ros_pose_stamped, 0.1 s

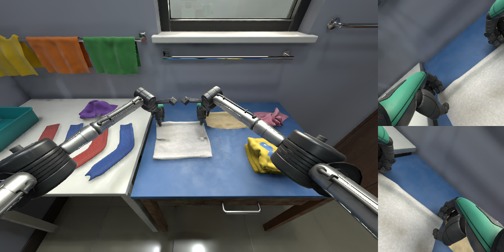R 713 -62 788, -5 1 -100, 99 9 -5, 31, tips 15 24 124, 21 70 125, 4 70 125, -13 70 122, -27 72 109. L 701 147 790, -5 0 -100, -100 2 5, 31, tips 15 -24 124, 21 -70 125, 4 -70 125, -12 -71 122, -28 -72 109. Base. Head 0 33. Camera 165 0 1257, 73 0 -68, 0 -100 0
right_pose: {position: {x: 0.7126, y: -0.0624, z: 0.7884}, orientation: {x: -0.673, y: -0.740, z: 0.014, w: 0.019}}
right_gripper: {position: 0.0309}
right_thumb: {thumb_x: 0.0152, thumb_y: 0.0237, thumb_z: 0.1243}
right_index: {index_x: 0.0212, index_y: 0.0697, index_z: 0.1252}
right_middle: {middle_x: 0.0040, middle_y: 0.0696, middle_z: 0.1254}
right_ring: {ring_x: -0.0127, ring_y: 0.0703, ring_z: 0.1215}
right_little: {little_x: -0.0273, little_y: 0.0723, little_z: 0.1088}
left_pose: {position: {x: 0.7014, y: 0.1466, z: 0.7900}, orientation: {x: 0.700, y: -0.714, z: -0.018, w: 0.016}}
left_gripper: {position: 0.0312}
left_thumb: {thumb_x: 0.0150, thumb_y: -0.0239, thumb_z: 0.1242}
left_index: {index_x: 0.0212, index_y: -0.0701, index_z: 0.1253}
left_middle: {middle_x: 0.0039, middle_y: -0.0701, middle_z: 0.1254}
left_ring: {ring_x: -0.0123, ring_y: -0.0707, ring_z: 0.1217}
left_little: {little_x: -0.0276, little_y: -0.0723, little_z: 0.1089}
base: {forward: 0.0000, left: 0.0000, turn_left: 0.000}
head: {pan: -0.001, tilt: 0.577}

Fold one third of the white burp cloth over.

right_pose: {position: {x: 0.7269, y: -0.0601, z: 0.7853}, orientation: {x: -0.670, y: -0.743, z: 0.001, w: 0.005}}
right_gripper: {position: 0.0311}
right_thumb: {thumb_x: 0.0153, thumb_y: 0.0235, thumb_z: 0.1243}
right_index: {index_x: 0.0211, index_y: 0.0697, index_z: 0.1251}
right_middle: {middle_x: 0.0041, middle_y: 0.0697, middle_z: 0.1254}
right_little: {little_x: -0.0273, little_y: 0.0730, little_z: 0.1088}
left_pose: {position: {x: 0.7154, y: 0.1486, z: 0.7880}, orientation: {x: 0.695, y: -0.719, z: -0.005, w: 0.002}}
left_gripper: {position: 0.0314}
left_thumb: {thumb_x: 0.0151, thumb_y: -0.0237, thumb_z: 0.1243}
left_middle: {middle_x: 0.0039, middle_y: -0.0702, middle_z: 0.1254}
left_ring: {ring_x: -0.0122, ring_y: -0.0701, ring_z: 0.1217}
left_little: {little_x: -0.0276, little_y: -0.0729, little_z: 0.1089}
